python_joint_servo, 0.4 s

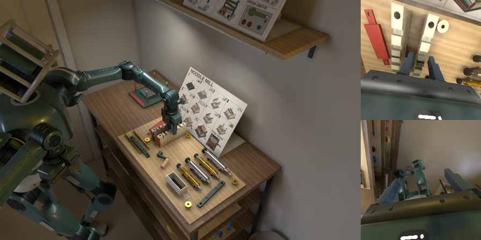R joints 129 70 -90 129 -55 109 -100, 281 -266 1114, -1 0 -100, -26 -97 0, 110. L joints 81 47 -86 85 -96 87 82, 523 278 876, 0 0 -100, 71 -71 0, 36. Torso joints 363. Base. Camera 719 -757 1854, -11 75 -65, 99 14 0
right.servo_j([2.244, 1.220, -1.574, 2.251, -0.967, 1.896, -1.748])
right.gripper.move(0.110)
left.servo_j([1.414, 0.825, -1.506, 1.479, -1.675, 1.511, 1.439])
left.gripper.move(0.036)
torso.move(0.363)
base.move(0.000, 0.000, 0.000)

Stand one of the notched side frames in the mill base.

left.servo_j([1.396, 0.823, -1.511, 1.473, -1.687, 1.490, 1.438])
